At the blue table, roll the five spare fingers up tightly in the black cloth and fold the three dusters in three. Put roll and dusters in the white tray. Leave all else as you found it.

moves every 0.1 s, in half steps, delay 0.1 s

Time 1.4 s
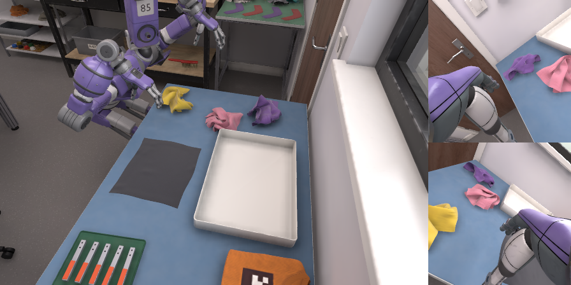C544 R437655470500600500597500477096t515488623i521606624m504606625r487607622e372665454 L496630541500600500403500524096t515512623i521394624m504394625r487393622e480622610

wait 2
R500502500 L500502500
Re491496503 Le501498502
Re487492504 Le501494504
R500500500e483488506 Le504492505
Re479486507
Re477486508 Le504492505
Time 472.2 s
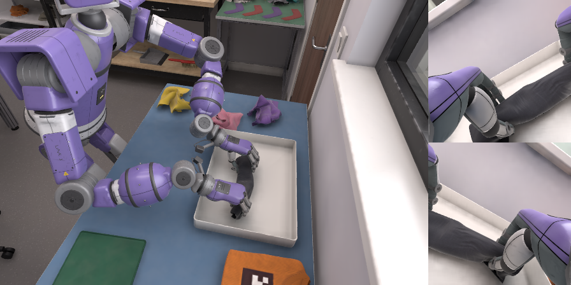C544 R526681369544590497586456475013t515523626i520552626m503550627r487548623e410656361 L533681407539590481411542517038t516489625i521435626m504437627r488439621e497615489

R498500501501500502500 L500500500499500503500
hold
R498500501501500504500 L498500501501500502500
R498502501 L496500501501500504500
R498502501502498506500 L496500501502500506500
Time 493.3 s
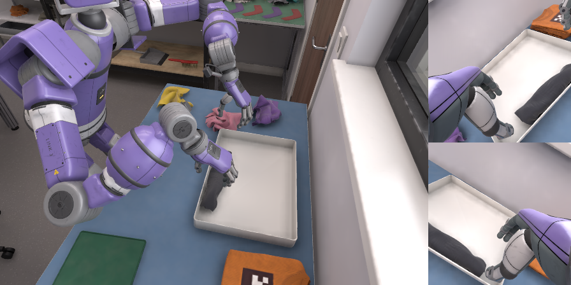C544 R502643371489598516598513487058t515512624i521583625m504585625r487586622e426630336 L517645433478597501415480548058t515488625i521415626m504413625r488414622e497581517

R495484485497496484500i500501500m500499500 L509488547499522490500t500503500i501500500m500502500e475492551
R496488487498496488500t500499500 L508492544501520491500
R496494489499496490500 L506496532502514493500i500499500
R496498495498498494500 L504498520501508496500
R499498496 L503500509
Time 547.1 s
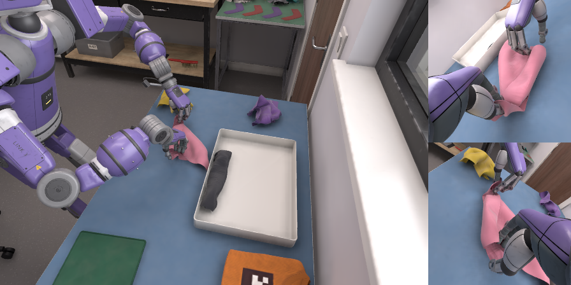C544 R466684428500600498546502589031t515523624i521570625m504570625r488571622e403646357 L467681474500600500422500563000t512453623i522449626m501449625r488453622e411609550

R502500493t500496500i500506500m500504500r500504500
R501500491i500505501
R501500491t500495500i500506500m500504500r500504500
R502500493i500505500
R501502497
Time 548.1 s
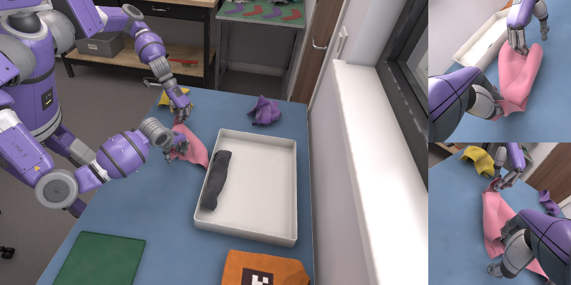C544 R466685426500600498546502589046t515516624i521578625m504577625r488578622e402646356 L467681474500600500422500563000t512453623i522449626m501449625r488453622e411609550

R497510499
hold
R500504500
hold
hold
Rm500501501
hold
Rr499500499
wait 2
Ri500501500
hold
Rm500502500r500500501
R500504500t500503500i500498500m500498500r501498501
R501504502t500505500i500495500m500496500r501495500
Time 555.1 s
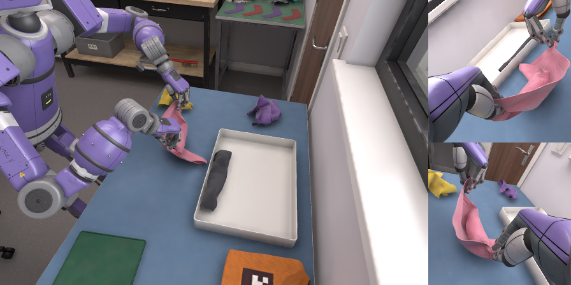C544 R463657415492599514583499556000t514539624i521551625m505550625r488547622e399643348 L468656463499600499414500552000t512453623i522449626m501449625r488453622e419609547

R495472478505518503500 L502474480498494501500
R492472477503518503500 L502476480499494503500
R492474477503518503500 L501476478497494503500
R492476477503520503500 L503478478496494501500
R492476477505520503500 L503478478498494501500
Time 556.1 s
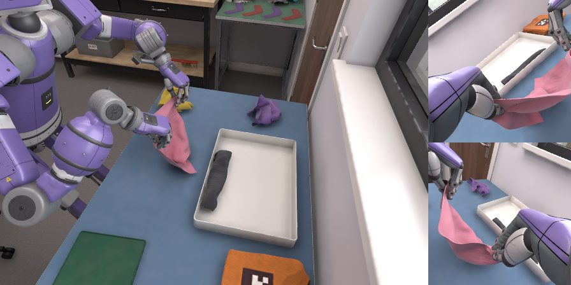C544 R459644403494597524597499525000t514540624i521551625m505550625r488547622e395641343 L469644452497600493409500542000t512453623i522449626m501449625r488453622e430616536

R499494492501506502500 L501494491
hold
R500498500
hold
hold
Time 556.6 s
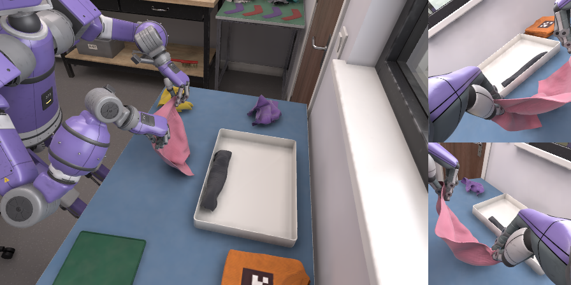C544 R459642401495597525598500520000t514540624i521551625m505550625r488547622e395641342 L469642449497600492408500540000t512453623i522449626m501449625r488453622e432618533

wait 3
R501496497501502497500 L501496497
R504492494501504496500 L505492496499498498500
R508484491500508494500 L511484494498496494500
R513474487499512492500 L515476493499496490500
R516468484501514489500 L518470490498496488500
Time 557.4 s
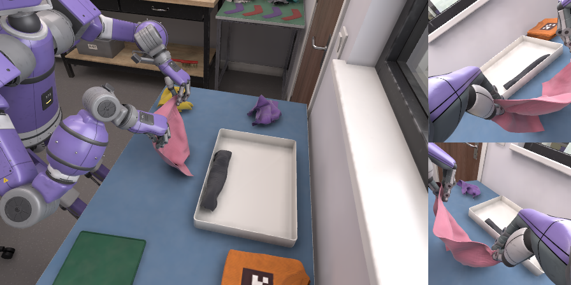C544 R460640400499597526599497516000t514540624i521551625m505550625r488547622e395641342 L471640449500600492408503538000t512453623i522449626m501449625r488453622e433618532

R518464484500516487500 L522468489498496488500
R518462484500516487500 L522466489498494488500
R518464484500516487500 L522466489498494488500
R519464481500516487500 L522466489497494486500
R519462481499516485500 L521464487499494485500
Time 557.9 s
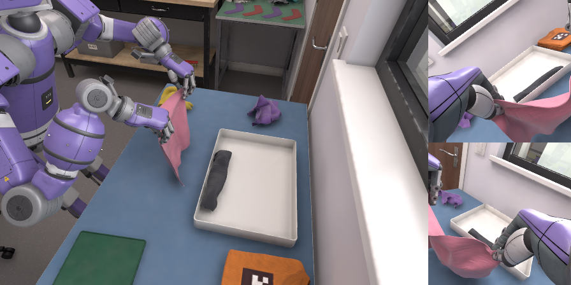C544 R465630395514596525599485501000t514540624i521551625m505550625r488547622e397638341 L477631445511599490407514534000t512453623i522449626m501449625r488453622e438617528

R518462484498516488500 L521466487499494485500
R518462484500516487500 L522466489497494486500
R518464484500516487500 L522466489498494488500
R517464482500516487500 L522466489498494488500e520488483
R519464481500516487500 L522466489497494486500
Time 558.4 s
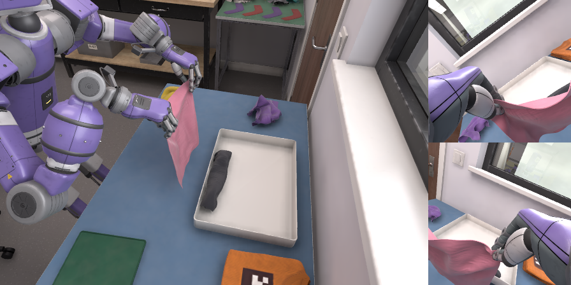C544 R471620391528593521596474487000t514540624i521551625m505550625r488547622e401636341 L483621442524597490408526529000t512453623i522449626m501449625r488453622e443616522

R520464483500518487500 L522466489497494486500
R520464483497518486500 L521466487499496485500
R518466484498516488500 L521468487499496485500
R516468484500514487500 L520470489498494488500
R515472487501512489500 L516474492497494491500
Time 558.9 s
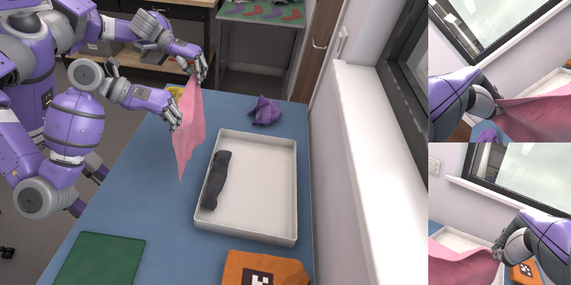C544 R476610385542589515589463473000t514540624i521551625m505550625r488547622e406632342 L489612439536593490411538524000t512453623i522449626m501449625r488453622e447613517

R510480492499508492500 L511482494497498492500
R507488496499506496500 L507488496500498494500
R501494497 L504494499
L502498499500500500500
R500500500
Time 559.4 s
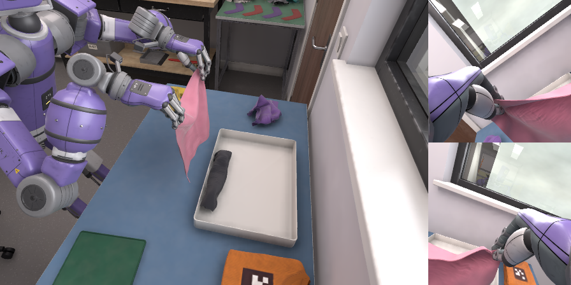C544 R479606384547587512585459468000t514540624i521551625m505550625r488547622e408630343 L492608438541591490412542521000t512453623i522449626m501449625r488453622e449612514

hold
hold
hold
hold
hold
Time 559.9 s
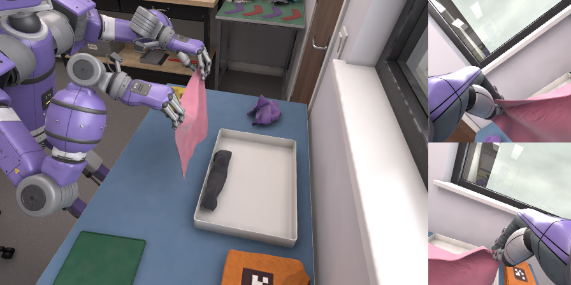C544 R479606384547587512585459468000t514540624i521551625m505550625r488547622e408631343 L492608438541591490412542522000t512453623i522449626m501449625r488453622e449612514

hold
hold
hold
hold
hold
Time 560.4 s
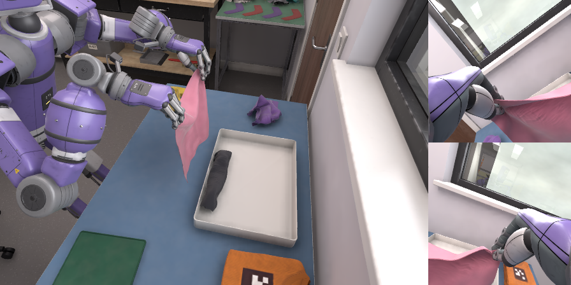C544 R479606384547587512585459468000t514540624i521551625m505550625r488547622e408631343 L492608438541591490412542522000t512453623i522449626m501449625r488453622e449612514

hold
hold
hold
hold
hold
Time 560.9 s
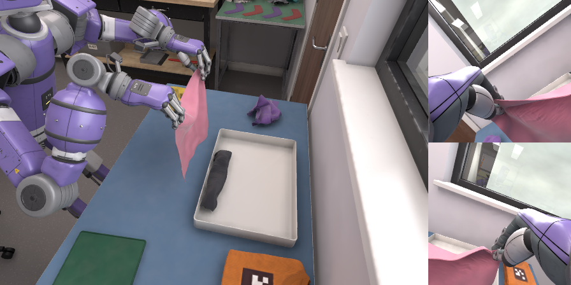C544 R479606384547587512585459468000t514540624i521551625m505550625r488547622e408631343 L492608438541591490412542522000t512453623i522449626m501449625r488453622e449612514

hold
hold
hold
hold
hold
hold
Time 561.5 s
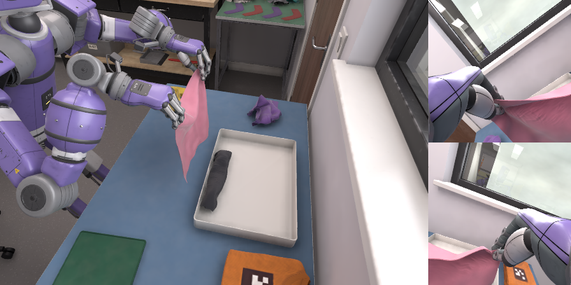C544 R479606384547587512585459468000t514540624i521551625m505550625r488547622e408631343 L492608438541591490412542522000t512453623i522449626m501449625r488453622e449612514

R502498499
L503500501
R503496497 L507500502
R506496494 L509498501
R508494491 L509498501
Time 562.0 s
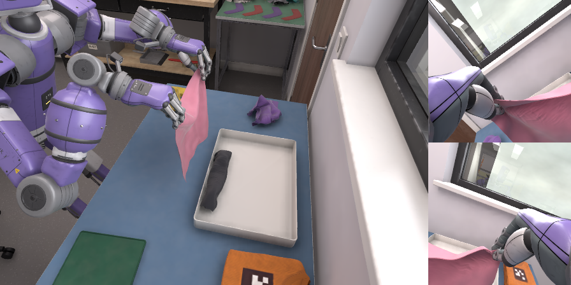C544 R479606383547587512585459468000t514540624i521551625m505550625r488547622e408630343 L492608438541591490412542522000t512453623i522449626m501449625r488453622e449612514

R508494491 L509498503
R506494494 L510498505
R506494494 L508498504500498500500
R506494494 L508498504
R504496494 L507500502
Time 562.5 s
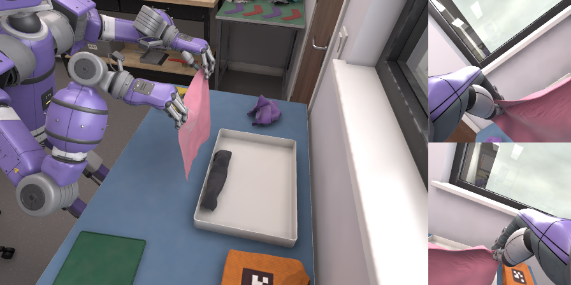C544 R481604381547587512585459468000t514540624i521551625m505550625r488547622e409629342 L495608439541591490412542521000t512453623i522449626m501449625r488453622e449612515

R503498497 L504500501
hold
hold
hold
hold
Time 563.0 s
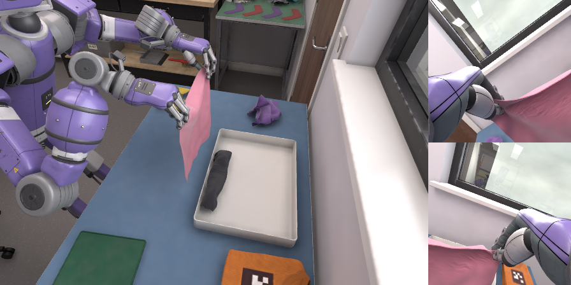C544 R482604381547587512585459468000t514540624i521551625m505550625r488547622e409629342 L496608439541591490412542521000t512453623i522449626m501449625r488453622e449612515

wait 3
B506500500
B519500500
L506502500 B534500500
B547500500
B555500500
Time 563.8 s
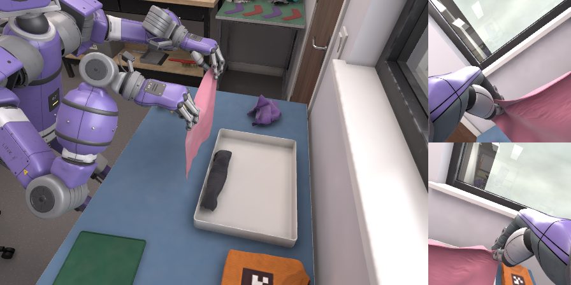C544 R490603379547587512585458468000t514540624i521551625m505550625r488547622e416629340 L505607437541591490412542521000t512453623i522449626m501449625r488453622e456612513

B556500501
R502500499 B550500501
R498498501502498499500 B540500500
B527500500
R496498501500500500500
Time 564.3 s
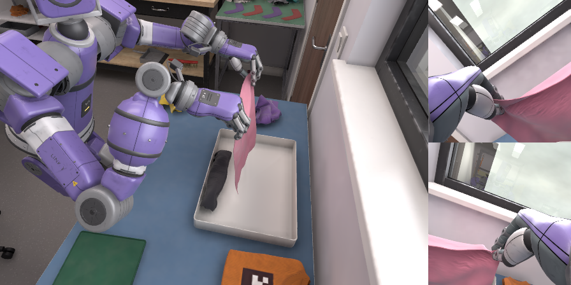C544 R517604372547587514586459468000t514540624i521551625m505550625r488547622e443629334 L532608431541591490412542521000t512453623i522449626m501449625r488453622e482612507

hold
hold
hold
hold
hold
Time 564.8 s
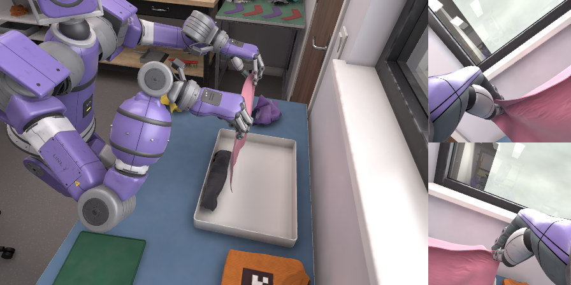C544 R517603373547587513586459468000t514540624i521551625m505550625r488547622e445629334 L531608431541591490412542521000t512453623i522449626m501449625r488453622e484612507

hold
hold
hold
hold
hold
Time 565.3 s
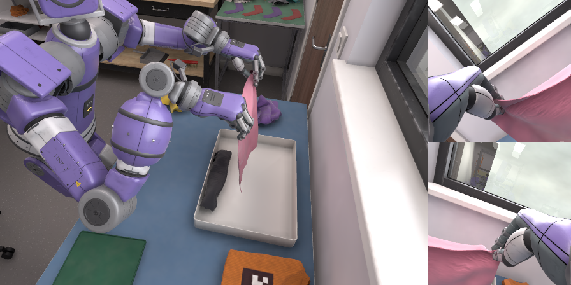C544 R518603372547587513586459468000t514540624i521551625m505550625r488547622e445629334 L532608431541591490412542521000t512453623i522449626m501449625r488453622e484612507

hold
hold
R506500498 L506500498
R512500498 L512500498
R522500495 L520500497
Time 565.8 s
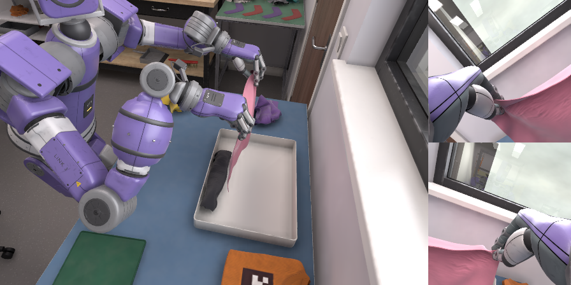C544 R518603372547587513586459468000t514540624i521551625m505550625r488547622e445629334 L532608431541591490412542521000t512453623i522449626m501449625r488453622e485612507

R532502494 L530502496
R539502491 L538502494
R543504490 L542502492
R543504490 L542504492
R543506490 L540504493
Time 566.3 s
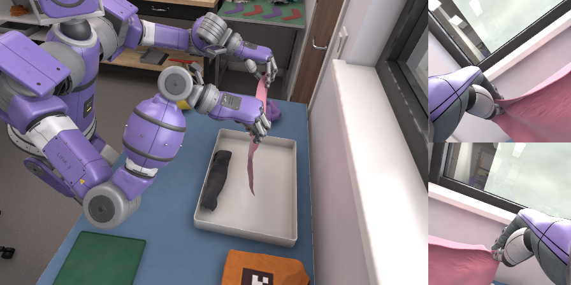C544 R528604370546588513586459468000t514540624i521551625m505550625r488547622e447627335 L542608429541591490412542521000t512453623i522449626m501449625r488453622e486612504

R542506492 L540506493
R542508492 L540506493
R541508491500502500500 L540508493
R539510491 L538510494500502500500
R537514492500500500500 L536516494
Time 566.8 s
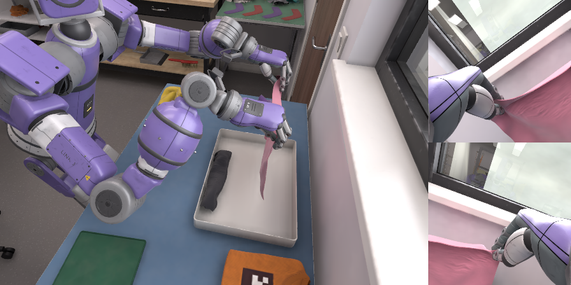C544 R539606368546588513586460468000t514540624i521551625m505550625r488547622e450626337 L552610427541591490412542521000t512453623i522449626m501449625r488453622e487612500

R537522492501500502500 L536522494501500502500e505498490
R537526492501498504500 L535528492
R535528492501498504500 L534528493501500504500
R530528494501500504500 L528528495501500504500
R526526496 L524524496501500504500
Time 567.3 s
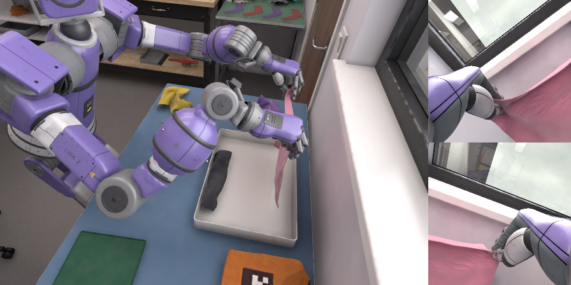C544 R549612366543589514587463468000t514540624i521551625m505550625r488547622e453625340 L562617425538592491411539522000t512453623i522449626m501449625r488453622e489613497

R518520496501500502500 L518520496
R509512497 L510510499
R504504499 L504504501
hold
hold
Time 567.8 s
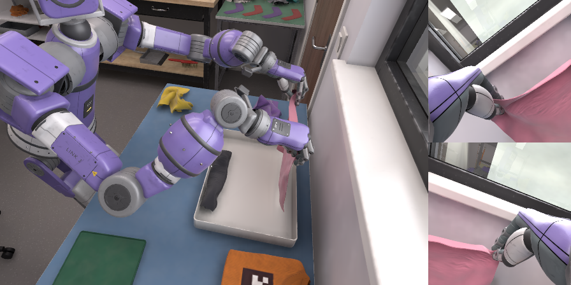C544 R552616365542590515588464468000t514540624i521551625m505550625r488547622e454625341 L565620425537593491410538522000t512453623i522449626m501449625r488453622e489613495

hold
hold
hold
hold
hold
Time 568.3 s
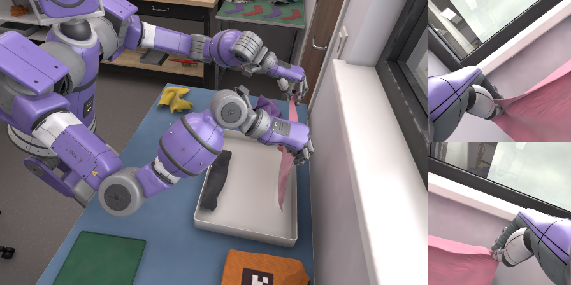C544 R552616365542589515588464468000t514540624i521551625m505550625r488547622e454625341 L565620425537593491410538522000t512453623i522449626m501449625r488453622e489613495

hold
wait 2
R502504499 L500504500
R501510497501498502500 L500510500501500502500
R499520498 L499520498
R499526498499500503500 L499526498499500503500
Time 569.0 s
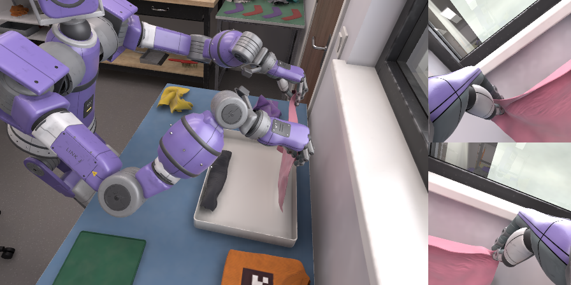C544 R552617365542590515588464469000t514540624i521551625m505550625r488547622e453626341 L565621425536593491410537522000t512453623i522449626m501449625r488453622e489614495

R497532499499500503500 L497530499499498504500
R497532499501498502500e489508493 L497530499501498504500
R496530499501498502500 L496530499
R496528499 L496528499501500502500
R492522503501500502500 L492524501
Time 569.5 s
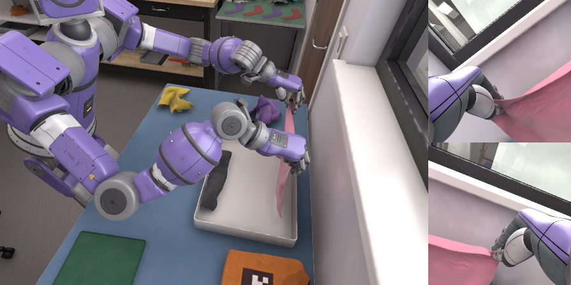C544 R552625364540591515589466470000t514540624i521551626m505550625r488547622e451629340 L564629425534594492409535522000t512453623i522449626m501449625r488453622e487617495

R488518502 L488520502
R480516503 L478516505
R472514505 L473514507
R467514509 L469512508
R467512509 L467510509e489504523
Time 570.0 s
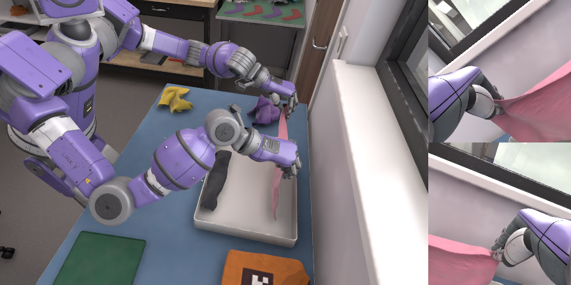C544 R547630365539591516589467469000t514540624i521551626m505550625r488547622e447632339 L560634425533594492409534522000t512453623i522449626m501449625r488453622e485620497

R469512508 L467510509
R470510506 L469510508
R470508506 L471508508
R471508508 L470510506
R471508508 L470510506
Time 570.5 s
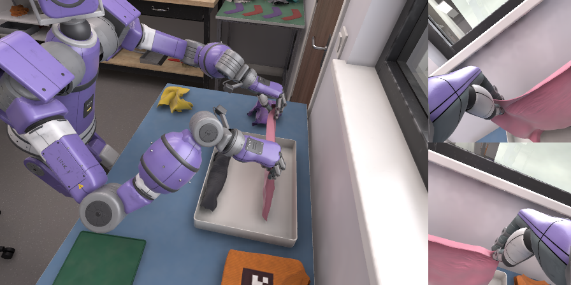C544 R539633367539591516589467470000t514540624i521551626m505550625r488547622e441637337 L551637428533594492409534522000t512453623i522449626m501449625r488453622e482622503

R471510508 L471510508
R468512506 L471510508
R470512506 L473512507
R473512507 L471514508
R473512507 L471512508
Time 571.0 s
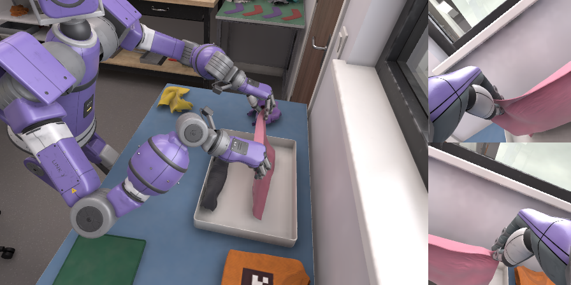C544 R531635369539591516589467469000t514540624i521551626m505550625r488547622e435640336 L544640429533594492409534522000t512453623i522449626m501449625r488453622e478625507

R475512506 L475512506
R478510505 L480510504
R484510503 L484510503
R491506503 L490506501
hold
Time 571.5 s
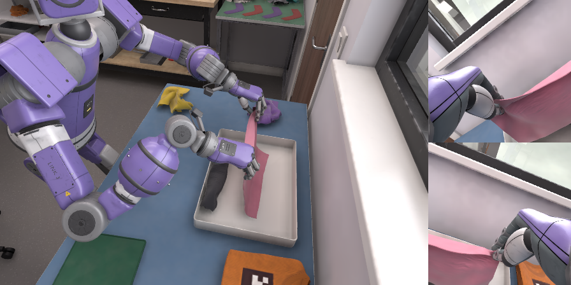C544 R525638371539591516589467470000t514540624i521551626m505550625r488547622e430643335 L537642431533594492409534522000t512453623i522449626m501449625r488453622e475626510

hold
hold
hold
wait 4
R496500499 L496500501
R492500501 L492500503501500502500e500492506
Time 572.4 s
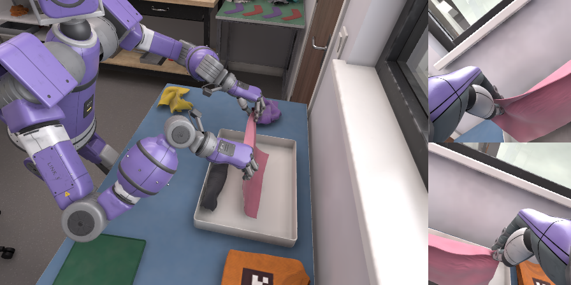C544 R524639371539591516589467470000t514540624i521551626m505550625r488547622e430643336 L537643431533594492409534522000t512453623i522449626m501449625r488453622e475627510

R486502503501500502500 L487502504
R480504504501500504500e492498490 L481502506501500504500
R477508506501498504500 L477508506
R475508506501498504500 L475508506501500504500
R475512506502500506500 L475512506502500506500
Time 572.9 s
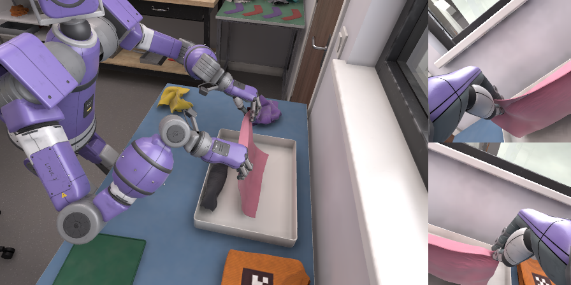C544 R520640372537591516590469470000t514540624i521551626m505550625r488547622e428643334 L533644432531595492408532522000t512453623i522449626m501449625r488453622e474626512

R475518506 L477516506502500506500
R477524506499498504500 L477522506501500504500
R474528504499498504500 L475528506501500504500
R476528504501498504500 L477528506501500504500
R478528505501498504500 L478530505501500504500
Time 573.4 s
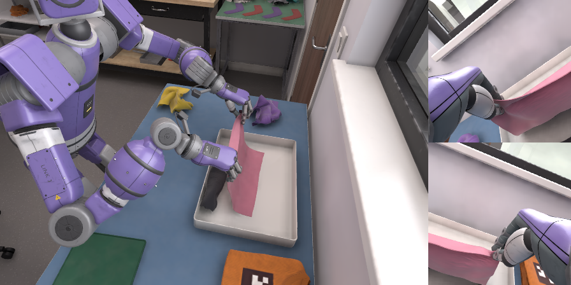C544 R513645374533593517592473471000t514540624i521551626m505550625r488547622e422645333 L526649434527596493407528523000t512453623i522449626m501449625r488453622e471628514

R485526505501500504500 L482526504
R489522504 L486524503501500502500
R496516501 L498514501501500502500
R506510498 L506510500
R519508494 L520506496
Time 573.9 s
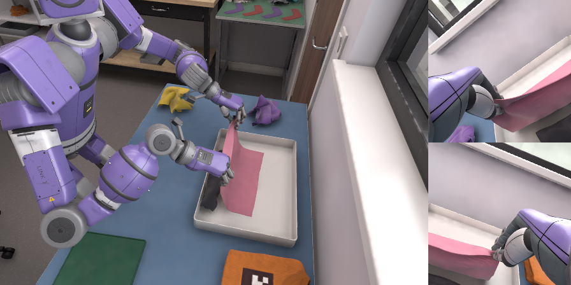C544 R509651375531593518592475471000t514540624i521551626m505550625r488547622e417647333 L522655435525597494406526523000t512453623i522449626m501449625r488453622e468630516

R529504492 L529506492e511496490
R535504492 L535504491e515494487
R535504492 L535504492
R531508492 L532508494
R527510493 L529510492
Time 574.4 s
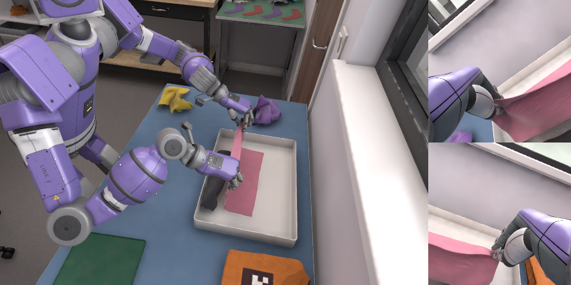C544 R517653373531593518592475471000t514540624i521551626m505550625r488547622e421647335 L529657433525597494406525523000t512453623i522449626m501449625r488453622e470629513

R525514494 L527512493
R525516494 L525516494
R525518494 L525518494
R525518494 L523520494
R523518494 L524520496
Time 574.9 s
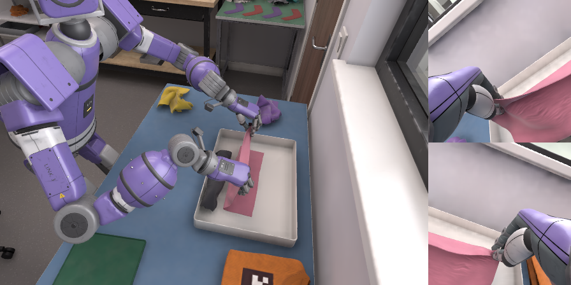C544 R524656371531593518592475471000t514540624i521551626m505550625r488547622e424646336 L536660431525597494406525523000t512453623i522449626m501449625r488453622e472630509

R522520495 L522520495
R522520495 L522520495
R522520495 L522520495
R520522496 L520522496
R520524496 L518522496
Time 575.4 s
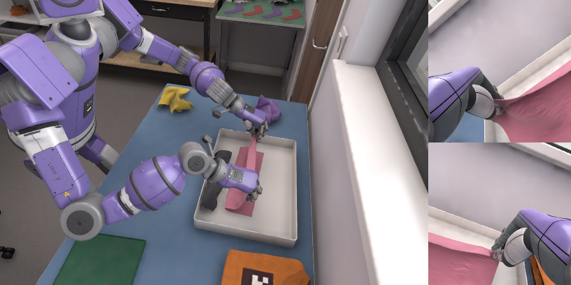C544 R530662370531593518592475471000t514540624i521551626m505550625r488547622e427647338 L543666430525597494406525523000t512453623i522449626m501449625r488453622e473632506

R516522497 L516522497
R514518497 L514518497
R509514497 L509514497
R506508498 L506508498
R502504499 L502504499
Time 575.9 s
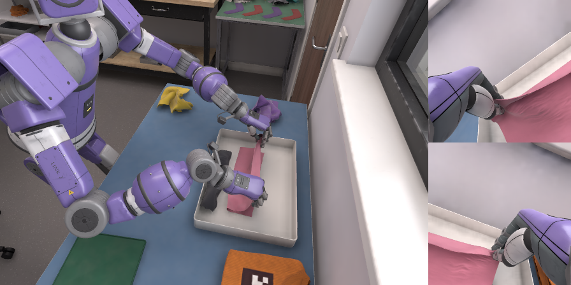C544 R534667369531593518592475471000t514540624i521551626m505550625r488547622e428647340 L547671429525597494406525523000t512453623i522449626m501449625r488453622e473634503

hold
hold
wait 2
R502502499 L502502499
R502506499 L504506499
R504512499 L504512499e502498499
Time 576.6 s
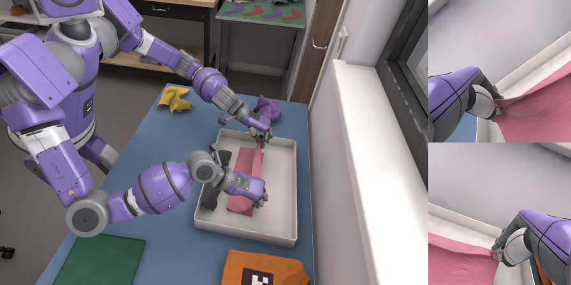C544 R535668368531593518592475471000t514540624i521551626m505550625r488547622e428647340 L547672429525597494406526523000t512453623i522449626m501449625r488453622e473634503

R504518499 L504518499
R504518499 L504518501
R502518499 L502518499
R498514501 L500514500499500498500
R494510502 L496508501
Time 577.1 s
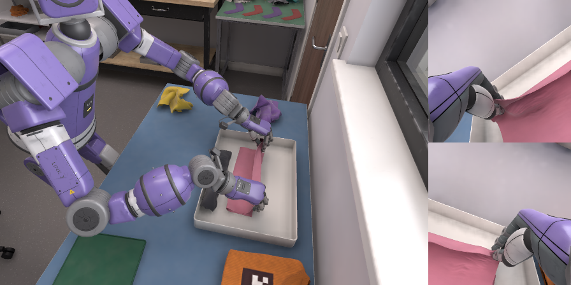C544 R535672368531593518592475471000t514540624i521551626m505550625r488547622e428648341 L548676428525597494406526523000t512453623i522449626m501449625r488453622e473635502

R486506503499500498500e487502492 L491504503499498498500
R478504505 L486502503499498496500
R475504506499500498500 L482504504499500496500
R477506506 L484504503499500496500
R478510505499500498500 L484504503498500494500
